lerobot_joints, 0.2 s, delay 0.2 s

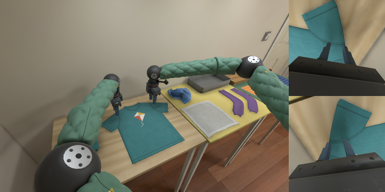R joints 113 32 -114 83 -70 81 -29, 899 -169 885, 0 0 -100, -97 26 0, 40. L joints 113 18 -120 68 -62 79 -64, 964 79 886, 0 0 -100, 97 -26 0, 40. Torso joints 449. Base. Camera 384 352 1464, 61 -52 -60, -65 -76 1
{"right_j1.pos": 112.6, "right_j2.pos": 31.8, "right_j3.pos": -114.1, "right_j4.pos": 83.5, "right_j5.pos": -70.1, "right_j6.pos": 80.8, "right_j7.pos": -28.9, "right_grip.pos": 36, "left_j1.pos": 112.6, "left_j2.pos": 18.4, "left_j3.pos": -119.6, "left_j4.pos": 68.3, "left_j5.pos": -61.9, "left_j6.pos": 78.7, "left_j7.pos": -63.6, "left_grip.pos": 36, "t1.pos": 448.7, "forward.pos": 0.0, "left.pos": 0.0, "turn_left.pos": 0.0}

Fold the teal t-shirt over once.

{"right_j1.pos": 111.2, "right_j2.pos": 31.8, "right_j3.pos": -114.4, "right_j4.pos": 83.7, "right_j5.pos": -71.1, "right_j6.pos": 79.5, "right_j7.pos": -28.6, "right_grip.pos": 36, "left_j1.pos": 111.3, "left_j2.pos": 18.4, "left_j3.pos": -119.8, "left_j4.pos": 68.7, "left_j5.pos": -62.8, "left_j6.pos": 77.4, "left_j7.pos": -63.2, "left_grip.pos": 36, "t1.pos": 448.7, "forward.pos": 0.1, "left.pos": 0.0, "turn_left.pos": 0.0}
